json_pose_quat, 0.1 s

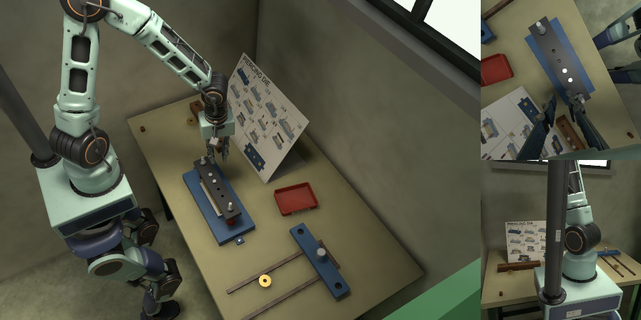R 382 -65 172, 0 0 -100, -96 27 0, 25. Base. Camera 88 -711 1099, 30 52 -80, 88 -48 2
{"arm": {"position": [0.382, -0.065, 0.172], "rotation": [0.002, 0.605, -0.796, 0.001], "gripper": 0.025}, "base": [0.000, 0.000, 0.000]}

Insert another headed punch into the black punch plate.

{"arm": {"position": [0.410, -0.023, 0.173], "rotation": [0.001, 0.605, -0.796, 0.000]}}
